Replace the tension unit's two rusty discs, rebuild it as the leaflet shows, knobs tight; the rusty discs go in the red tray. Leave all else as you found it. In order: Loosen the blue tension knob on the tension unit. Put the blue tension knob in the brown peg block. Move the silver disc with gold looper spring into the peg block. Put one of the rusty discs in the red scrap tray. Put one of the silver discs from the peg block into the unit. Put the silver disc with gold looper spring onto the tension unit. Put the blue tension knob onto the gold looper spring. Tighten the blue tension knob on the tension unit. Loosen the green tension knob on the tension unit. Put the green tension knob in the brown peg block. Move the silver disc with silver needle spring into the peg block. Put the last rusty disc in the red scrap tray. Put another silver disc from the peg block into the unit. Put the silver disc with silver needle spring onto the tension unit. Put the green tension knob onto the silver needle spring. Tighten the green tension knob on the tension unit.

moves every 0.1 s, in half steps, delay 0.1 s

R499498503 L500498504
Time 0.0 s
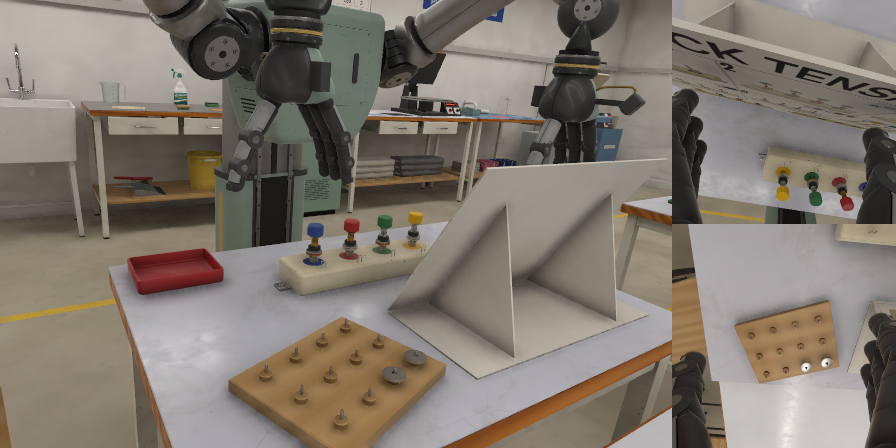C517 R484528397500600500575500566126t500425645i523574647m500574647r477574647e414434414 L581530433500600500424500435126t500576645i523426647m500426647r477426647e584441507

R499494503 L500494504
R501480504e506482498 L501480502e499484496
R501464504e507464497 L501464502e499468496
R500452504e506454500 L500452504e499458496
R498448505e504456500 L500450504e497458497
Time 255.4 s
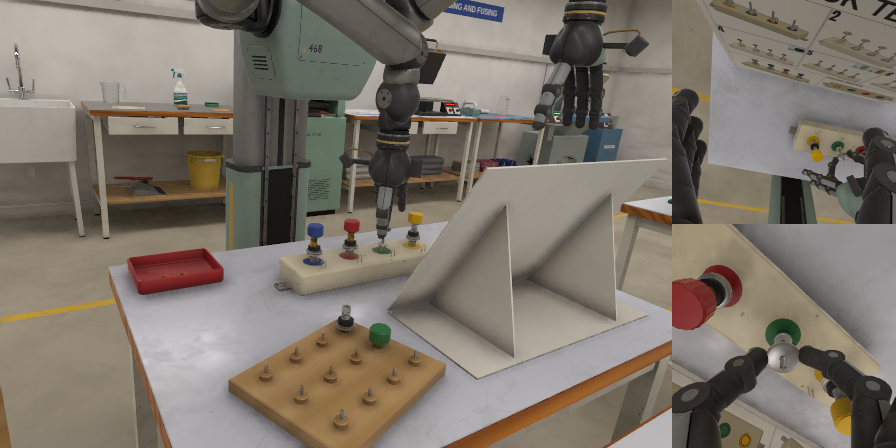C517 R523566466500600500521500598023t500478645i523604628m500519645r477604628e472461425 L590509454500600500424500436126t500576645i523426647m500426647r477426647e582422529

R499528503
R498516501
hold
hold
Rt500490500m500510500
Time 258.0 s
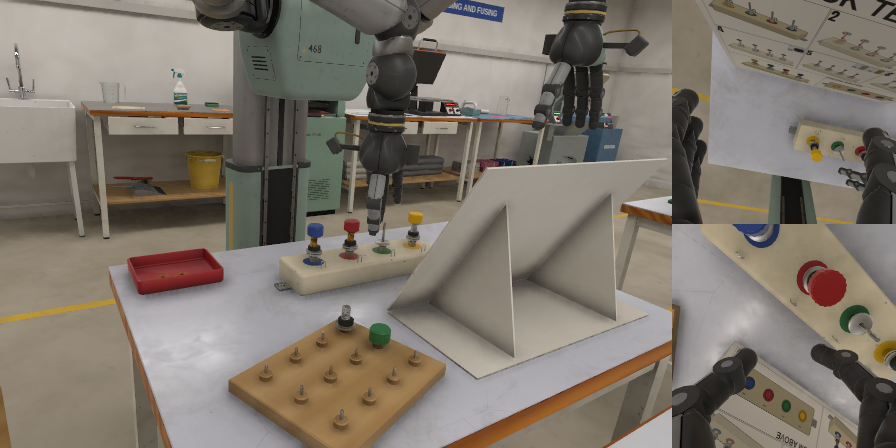C517 R516556441500600501521499598044t500469645i523604628m500530647r477604628e455453420 L590509454500600500424500436126t500576645i523426647m500426647r477426647e582423529

R470514402
R472514401
R472514401e478504498
R473514403e487502499
R474520407
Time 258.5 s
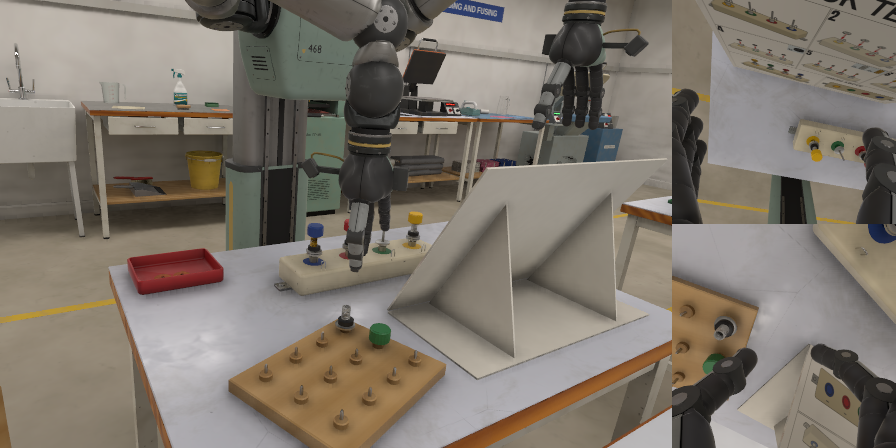C517 R508560413500600500521500598044t500469645i523604628m500530647r477604628e442455418 L590509454500600500424500436126t500576645i523426647m500426647r477426647e582423529

R476528421
R484530448
R493526477
R498516494
hold
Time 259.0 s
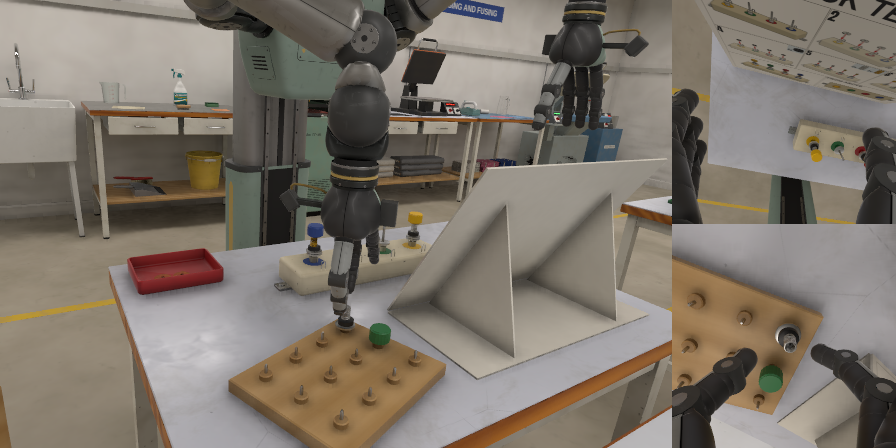C517 R504567398500600500521500598044t500469645i523604628m500530647r477604628e441459418 L590509454500600501424501436126t500576645i523426647m500426647r477426647e582422529

hold
hold
hold
hold
R502512506
R505526509
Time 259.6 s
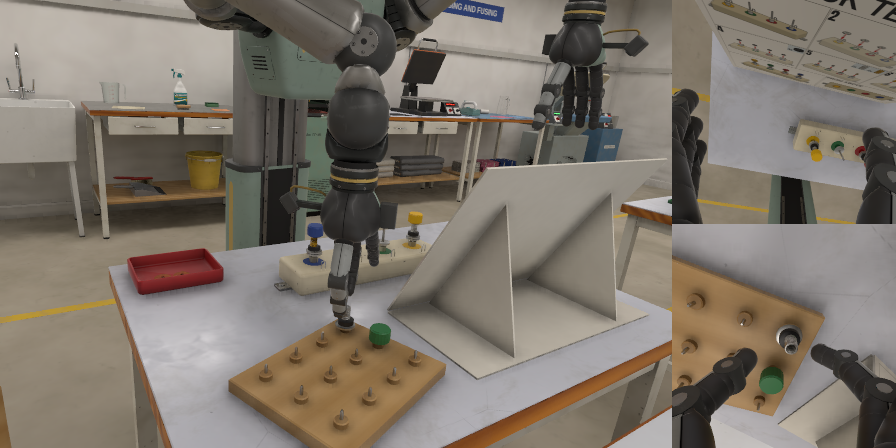C517 R504568398500600500521500598044t500469645i523604628m500530647r477604628e442460418 L590509454500600500424500436126t500576645i523426647m500426647r477426647e582422529

R505532509
R502532506
R500528504
R500522504
R499510503
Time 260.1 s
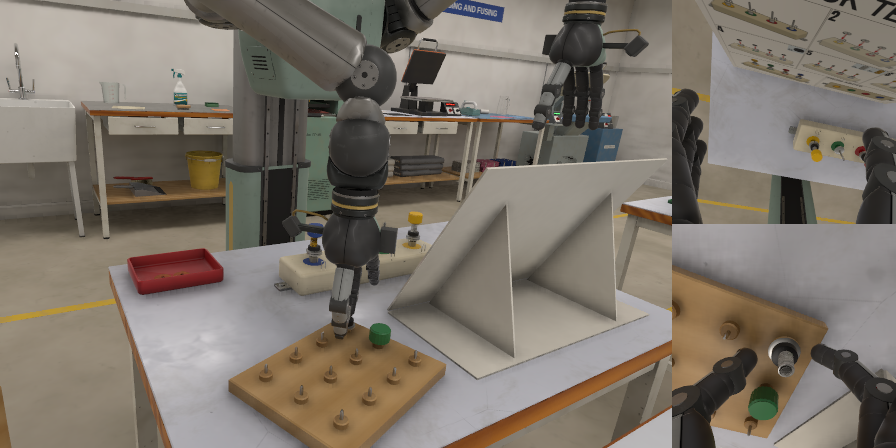C517 R505577399500600500521500598044t500469645i523604628m500530647r477604628e444465418 L590509454500600500424500436126t500576645i523426647m500426647r477426647e582422529

hold
hold
R501498504
Rt500510500m500491500
Rm500490500
hold
